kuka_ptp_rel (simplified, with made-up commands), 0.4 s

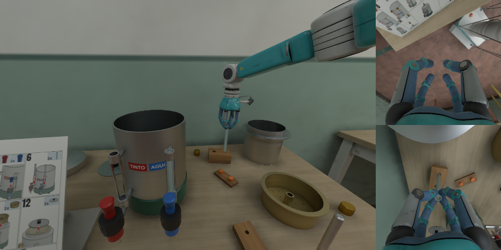R joints 71 59 -86 51 -77 72 72, 560 -486 175, 1 1 -100, -37 93 1, 7, tips 0 -10 122, 10 0 122, 0 11 122, -11 0 122. L joints 61 88 -49 125 -80 92 -42, 354 352 332, -1 -1 -100, -10 -100 1, 30, tips 0 22 123, 22 0 123, 0 -22 123, -22 0 123. Torso joints 503. Base. Camera 157 -47 396, 80 -48 -35, -51 -86 0

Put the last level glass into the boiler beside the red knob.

R: PTP_REL {A1 5.13, A2 7.16, A3 0.92, A4 11.06, A5 -0.54, A6 5.11, A7 -1.32}
R: GRIP(0.0)
L: GRIP(30.4)
